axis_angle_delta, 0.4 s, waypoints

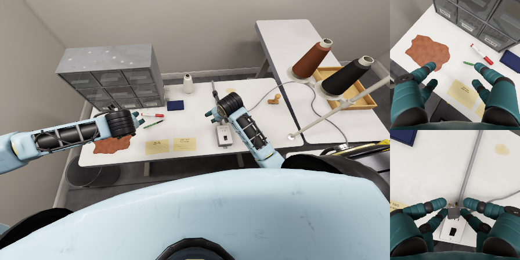R 443 -201 128, 38 -7 -92, 20 -97 16, 24, tips 19 -20 109, 19 20 109, -19 18 133, -19 -22 134. L 438 212 188, 48 26 -84, 48 -88 0, 68, tips 18 42 131, 19 -42 131, -19 -42 131, -19 42 131. Base. Head -12 65. Camera 113 -12 715, 42 -9 -90, -21 -98 0

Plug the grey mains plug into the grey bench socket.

right position: -1.8 -1.7 -0.3; rotation: -0.22 0.96 -0.18 22.2; gripper: 2.4; thumb: 0.0 0.0 0.0; index: 0.0 0.0 0.0; middle: 0.0 -0.9 -0.3; ring: 0.0 0.9 -0.2
left position: 0.0 0.0 0.0; gripper: 6.8; index: 0.0 0.0 0.0; middle: 0.0 0.0 0.0; ring: 0.0 0.1 0.0
base: 0.0 0.0 0.0
